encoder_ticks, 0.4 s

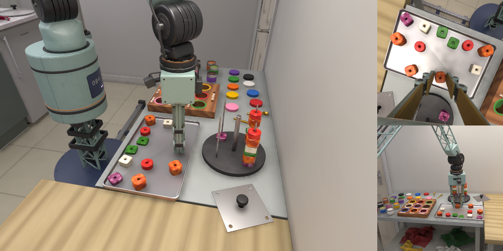R joints 35 44 107 0 29 -47, 644 -430 895, 0 0 -100, -20 98 0, 42. Torso joints 153. Camera 768 -981 1365, -14 79 -59, 98 18 1
2448,2544,3267,2052,2382,1516,42,153

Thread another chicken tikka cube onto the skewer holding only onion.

2448,2544,3267,2052,2382,1516,29,153
